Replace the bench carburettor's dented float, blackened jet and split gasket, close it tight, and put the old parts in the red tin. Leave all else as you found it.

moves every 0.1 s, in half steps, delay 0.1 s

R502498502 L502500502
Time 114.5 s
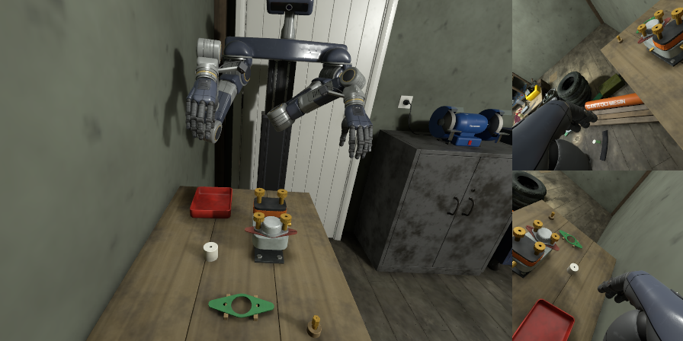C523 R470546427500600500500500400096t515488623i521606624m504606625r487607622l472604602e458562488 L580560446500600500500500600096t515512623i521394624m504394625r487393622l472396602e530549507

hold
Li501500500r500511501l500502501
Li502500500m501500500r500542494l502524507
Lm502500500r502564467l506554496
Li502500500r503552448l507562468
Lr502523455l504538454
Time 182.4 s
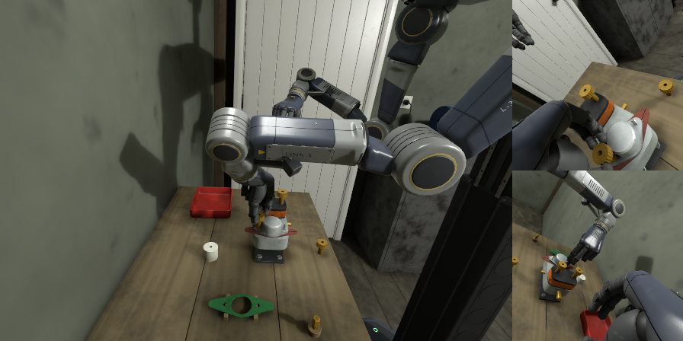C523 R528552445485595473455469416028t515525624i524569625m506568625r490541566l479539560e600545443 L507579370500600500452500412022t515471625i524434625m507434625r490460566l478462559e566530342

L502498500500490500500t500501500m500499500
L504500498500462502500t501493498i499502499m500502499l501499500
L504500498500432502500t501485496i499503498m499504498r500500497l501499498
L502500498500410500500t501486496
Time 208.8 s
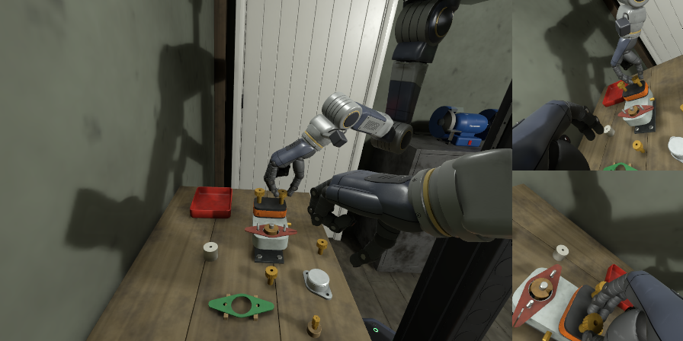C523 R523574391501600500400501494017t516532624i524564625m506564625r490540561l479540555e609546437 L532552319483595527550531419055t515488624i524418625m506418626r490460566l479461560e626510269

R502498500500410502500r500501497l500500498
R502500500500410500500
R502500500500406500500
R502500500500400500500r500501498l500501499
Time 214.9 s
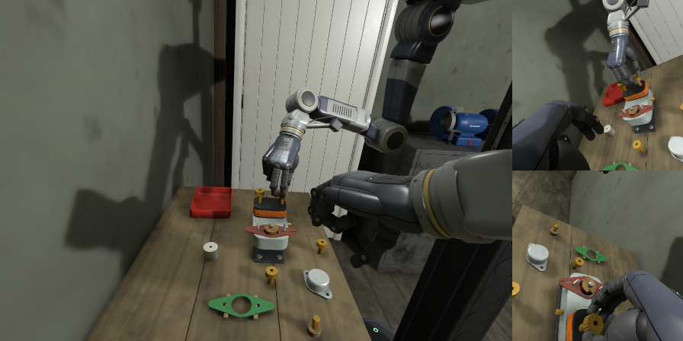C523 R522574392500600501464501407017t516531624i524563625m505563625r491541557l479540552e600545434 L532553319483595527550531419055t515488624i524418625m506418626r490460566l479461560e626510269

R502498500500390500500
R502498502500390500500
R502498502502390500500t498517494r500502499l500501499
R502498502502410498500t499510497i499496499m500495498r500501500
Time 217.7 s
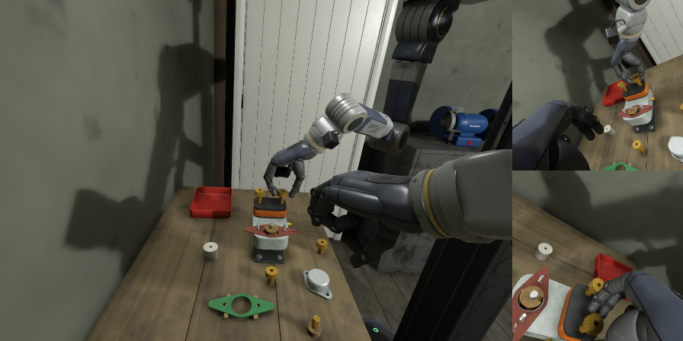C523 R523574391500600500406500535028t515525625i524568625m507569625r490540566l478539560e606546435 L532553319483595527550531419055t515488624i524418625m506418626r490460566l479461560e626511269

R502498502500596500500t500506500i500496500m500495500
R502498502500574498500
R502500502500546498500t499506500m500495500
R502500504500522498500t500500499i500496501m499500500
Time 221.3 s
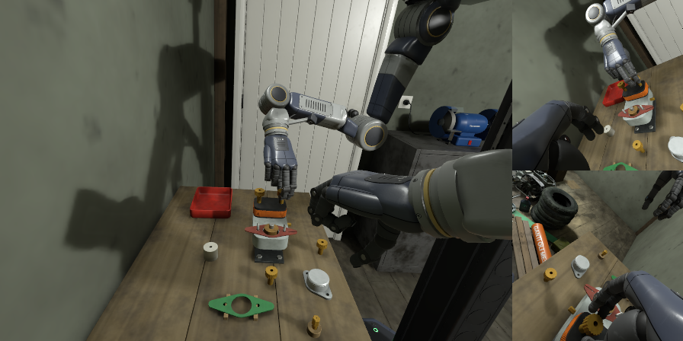C523 R522574392500600501507501400028t515525625i524568625m507568625r490541563l478540557e586542432 L532552319483595527550531419055t515488624i524418625m506418626r490460566l479461560e626511269

R502500500500608500500i500501500r500500502l500500502
R502498500500606500500r500500502l501500501
R504498500498600502500l501500501
R504500500498594502500r500499501
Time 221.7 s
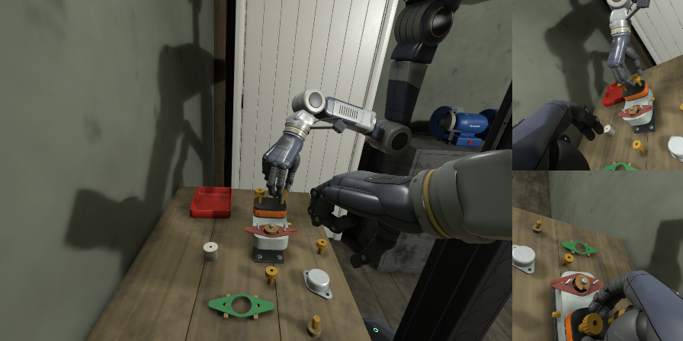C523 R522574392500600501433501426028t515525625i524569625m507568625r490541565l479539559e606546435 L532553319483595527550531419055t515488624i524418625m506418626r490460566l479461560e626511269

R502500500500592500500
R500498500500590500500
R500500500500592500500
R500500500500598500500
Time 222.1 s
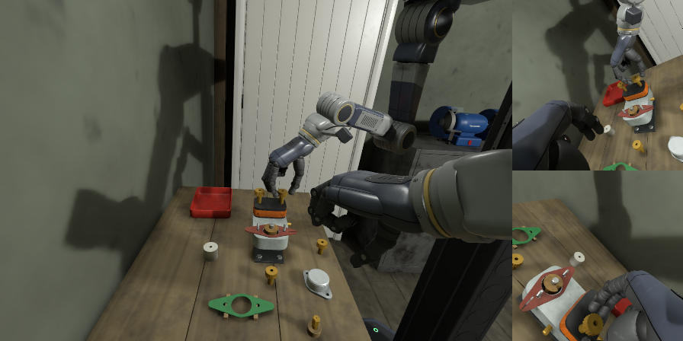C523 R523574391500600500401500485029t515525625i524569625m507568625r490540566l479539559e611546438 L532553319483595527550531419055t515488624i524418625m506418626r490460566l479461560e626511269

R500498502500606500500
R500498502500610502500
R502500502500606500500t500505500i500496500m500496500
R502498502500588500500t500506500m500495500
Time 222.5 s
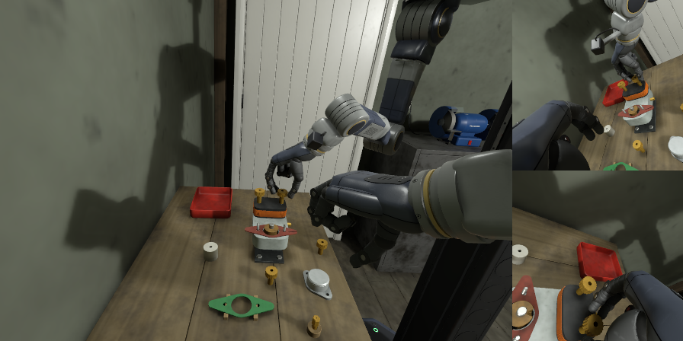C523 R522574391499600500420499559028t515525625i524569625m507568625r490540566l479539559e599545431 L532553319483595527550531419055t515488624i524418625m506418626r490460566l479461560e626511269

R502498502500564500500i500495500m500495500
R502500504500536498500t500505500i500495500m500498500
R502500504500510498500t500500499i500495500m500499499
R502500504500480498500t500507498i500499499m499496498
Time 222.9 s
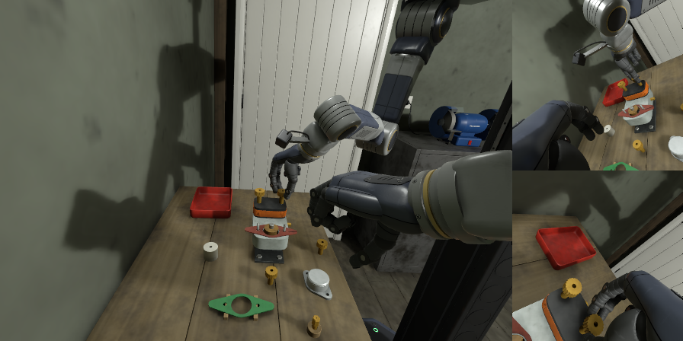C523 R522574391499600500449500586020t515529625i524564626m507565626r490540566l479539559e590543422 L532553319483595527550531419055t515488624i524418625m506418626r490460566l479461560e626511269

R504500504500454500500t501512496i499497498m499493497r500500497l500500497
R504500502500424500500t501514496i499497498
R502498504500402500500t500514496i499495499r500500497
R502498504500394500500t500515496i499494499m500493498r500500497l501501498
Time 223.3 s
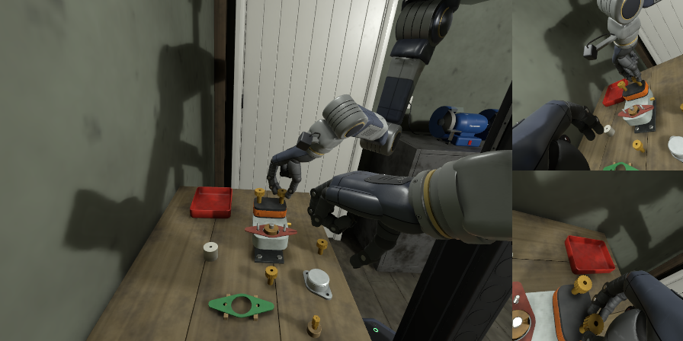C523 R523574391500600500418500557018t516531624i524564625m506564625r490540563l479539557e596545428 L532553319483595527550531419055t515488624i524418625m506418626r490460566l479461560e626511269

R502498504500394500500t499516495i499493498r500500497l501501498
R500498504500398502500i499492498m500492497r500500497l501501498
R500498504498406502500r500500497l500500498
R500498504498410500500l500500498
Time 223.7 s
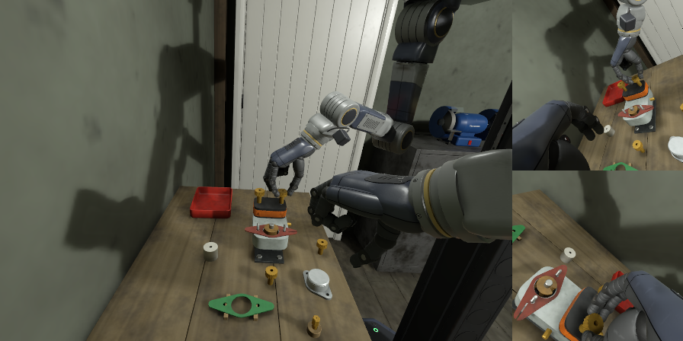C523 R523574391500600501401501483017t517532624i524564625m506564625r490540560l479540554e610546437 L532553319483595527550531419055t515488624i524418625m506418626r490460566l479461560e626511269

R500498502500410500500r500501497l500500498
R500500502500408500500
R500500502498400500500
R500500502498392500500t498516495r499501499l500501499
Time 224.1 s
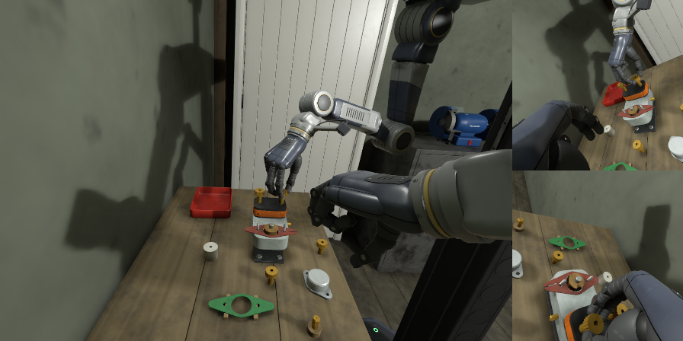C523 R523574391500600501435501424017t517531624i524564625m506564625r490541557l479540552e609546436 L532553319483595527550531419055t515488624i524418625m506418626r490460566l479461560e626511269

R500498502500390500500
R500498502500390500500
R500500500500390500500t498516495r500502499l500501499e398472484
R500498500502392500500
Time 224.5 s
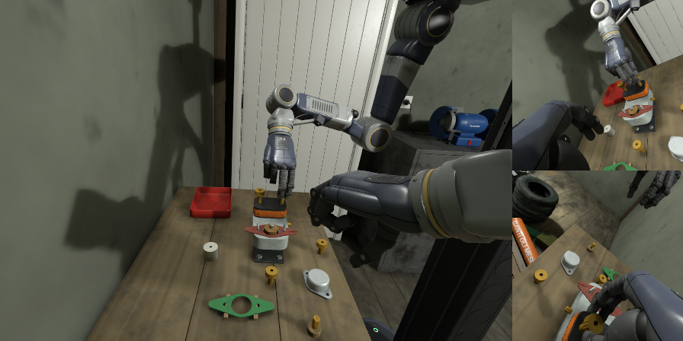C523 R522574392500600500511500401017t516531624i524564625m506564625r490541557l478541551e590544433 L532553319483595527550531419055t515488624i524418625m506418626r490460566l479461560e626511269

R502498500502392500500
R502500502502404500500t498511497i499496499m500496499
R502498502502442498500t500503500i500499500m500499500r500499500
R502498502502478498500t500499500i500501500m500501500
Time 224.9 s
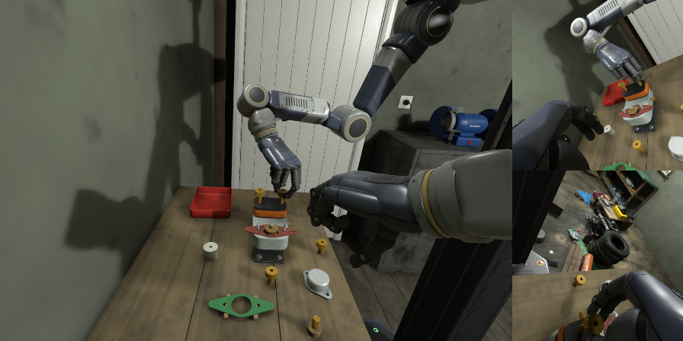C523 R522574392499600500574500433017t516531624i524564625m506564625r490543556l478542551e571536430 L532553319483595527550531419055t515488624i524418625m506418626r490460566l479461560e626511269

Rt500498500i500502500m500502500
R502500502t500497500i500504500m500504500
R502500502t500497500
hold
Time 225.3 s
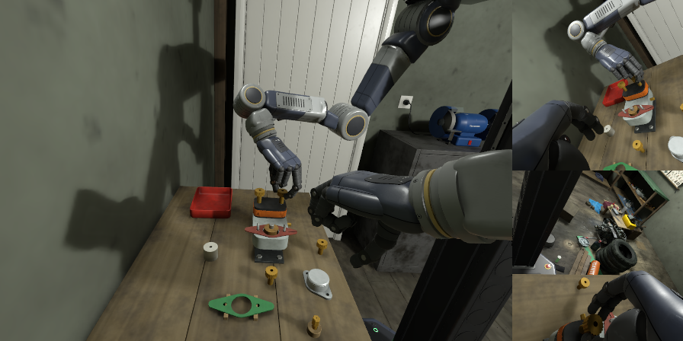C523 R522574391500600500577500436024t516528625i524567625m506567625r490542556l478542551e569535430 L532553319483595527550531419055t515488624i524418625m506418626r490460566l479461560e626511269

Rt499498500r500499502l500499501
R502500502500514502500r500499506l501498505
R502500502500554502500m500501500r500499505l500498504
R504498504498590500500l501498506
R504498506498606500500r500500502
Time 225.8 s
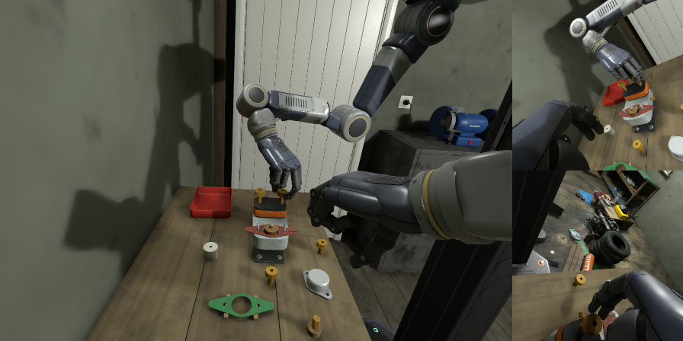C523 R522574391500600501564501424027t516526625i524568626m506568625r490541561l478540554e573537430 L532553319484595527550531419055t515488624i524418625m506418626r490460566l479461560e626511269

R504500504500608500500r500500502l501499504
R504500502500608500500r500500502l500500502
R502498500500608500500r500500502
R502498500500608500500r500500502l500500501
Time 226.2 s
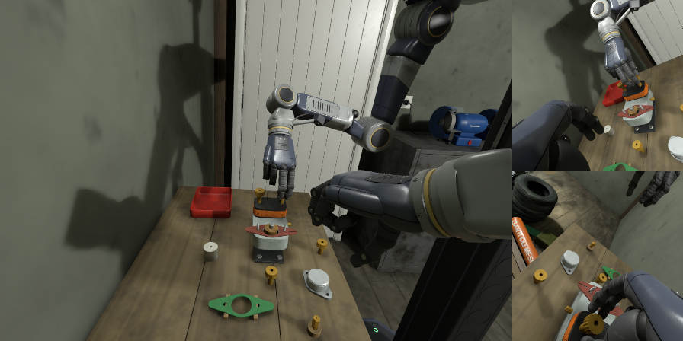C523 R523574392500600501489501401028t515525625i524568626m506569625r490541563l479539559e593544432 L532553319483595527550531419055t515488624i524418625m506418626r490460566l479461560e626511269

R502500502498606502500r500500502
R504500502498598502500
R504498500500592500500
R502498498500590500500
